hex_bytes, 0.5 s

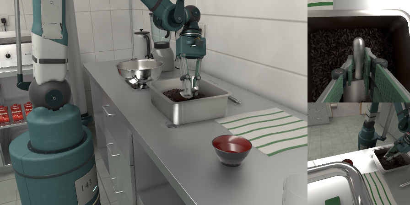R 138 357 1104, -3 92 -39, -96 -13 -23, 19. Camera 460, -1 34 94, 100 4 0

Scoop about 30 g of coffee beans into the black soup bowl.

73F7E78E77EB586794FFF
